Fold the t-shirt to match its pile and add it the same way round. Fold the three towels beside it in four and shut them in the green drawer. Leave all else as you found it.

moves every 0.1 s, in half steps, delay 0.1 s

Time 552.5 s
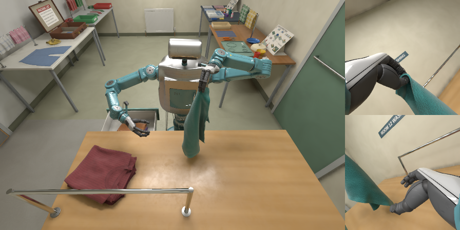C546 R461682398594534509512492401069t515505625i521589625m504589625e388673485 L532610394470570435528572564000t515460623i520445624m505446624e624615448

hold
hold
hold
hold
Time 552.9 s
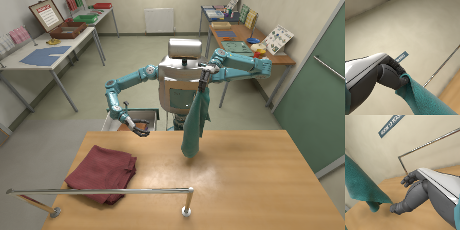C546 R461682398594534509512492401069t515505625i521589625m504589625e388673485 L532610394470570435528572564000t515460623i520445624m505446624e624615448

hold
hold
hold
hold
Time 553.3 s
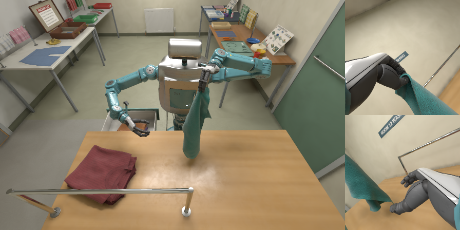C546 R461682398594534509512492401069t515505625i521589625m504589625e388673485 L532610394470570435528572564000t515460623i520445624m505446624e624615448

hold
hold
hold
hold
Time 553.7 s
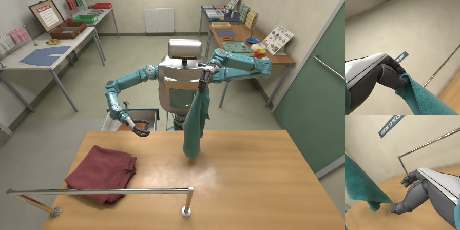C546 R461682398594534509512492401069t515505625i521589625m504589625e388673485 L532610394470570435528572564000t515460623i520445624m505446624e624615448

hold
hold
hold
hold
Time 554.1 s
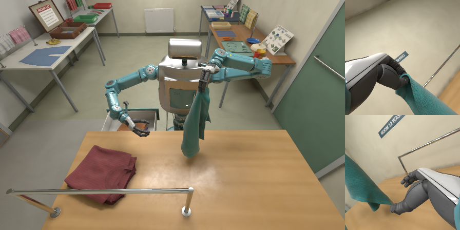C546 R461682398594534509512492401069t515505625i521589625m504589625e388673485 L532610394470570435528572564000t515460623i520445624m505446624e624615448

hold
hold
hold
hold
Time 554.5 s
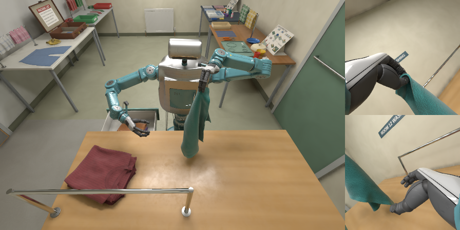C546 R461682398594534509512492401069t515505625i521589625m504589625e388673485 L532610394470570435528572564000t515460623i520445624m505446624e624615448

hold
hold
hold
hold
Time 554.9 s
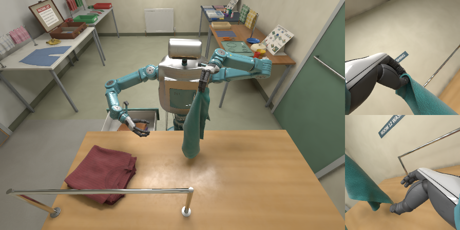C546 R461682398594534509512492401069t515505625i521589625m504589625e388673485 L532610394470570435528572564000t515460623i520445624m505446624e624615448

hold
hold
hold
hold
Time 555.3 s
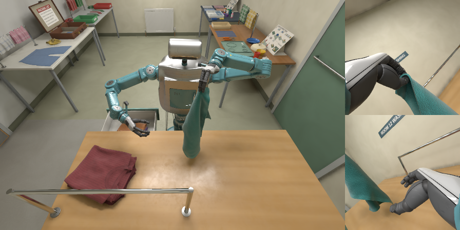C546 R461682398594534509512492401069t515505625i521589625m504589625e388673485 L532610394470570435528572564000t515460623i520445624m505446624e624615448

hold
hold
hold
hold
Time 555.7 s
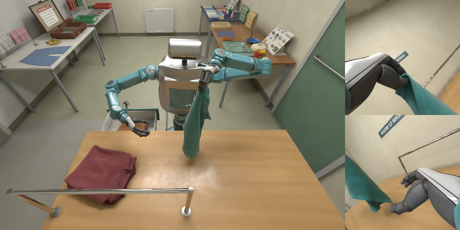C546 R461682398594534509512492401069t515505625i521589625m504589625e388673485 L532610394470570435528572564000t515460623i520445624m505446624e624615448

hold
hold
hold
hold
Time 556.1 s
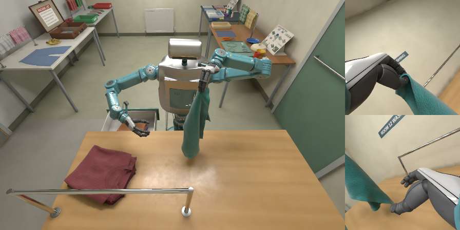C546 R461682398594534509512492401069t515505625i521589625m504589625e388673485 L532610394470570435528572564000t515460623i520445624m505446624e624615448

hold
hold
hold
hold
